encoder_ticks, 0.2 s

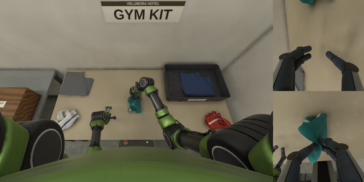R joints -22 5 87 39 -81 112, 442 6 166, -9 0 -100, 0 -100 0, 0, tips 0 -8 143, 12 7 145, -12 9 146. L joints 6 -25 96 3 -70 -10, 367 227 72, 67 -7 -74, -74 1 -67, 38, tips 0 28 145, 12 -27 147, -12 -27 146. Torso joints 844. Base. Head 0 64. Camera 94 1 1028, 44 0 -90, 0 -100 0
1796,2101,3041,2493,1126,3318,0,0,-8,143,12,7,145,-12,9,146,2121,1768,3142,2086,1253,1929,38,0,28,145,12,-27,147,-12,-27,146,844,0,0,2048,2047,2776

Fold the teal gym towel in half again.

1795,2099,3069,2487,1113,3337,0,0,20,126,12,-13,134,-12,-14,134,2119,1768,3145,2086,1250,1931,48,0,33,145,12,-32,146,-12,-31,146,844,0,0,2048,2047,2776
